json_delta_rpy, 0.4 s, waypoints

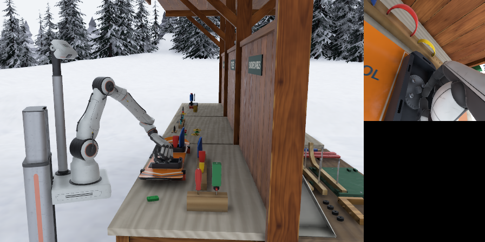R 520 135 65, -20 -23 -95, 75 -66 0, 0, tips 24 53 155, 26 78 157, 9 63 97, -15 58 86, -31 56 78. Base. Camera 46 -1780 677, 30 94 -17, 95 -30 0

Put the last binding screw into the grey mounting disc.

{"arm": {"position": {"x": -1.4, "y": -0.6, "z": -1.0}, "thumb": {"thumb_x": 0.6, "thumb_y": 3.4, "thumb_z": -1.6}, "index": {"index_x": 0.8, "index_y": -2.8, "index_z": -1.7}, "middle": {"middle_x": 0.0, "middle_y": 0.0, "middle_z": -0.1}, "ring": {"ring_x": -0.3, "ring_y": 0.3, "ring_z": -0.4}, "little": {"little_x": 0.6, "little_y": -0.1, "little_z": 0.0}}, "base": {"forward": 0.0, "left": 0.3, "turn_left": 0.0}}
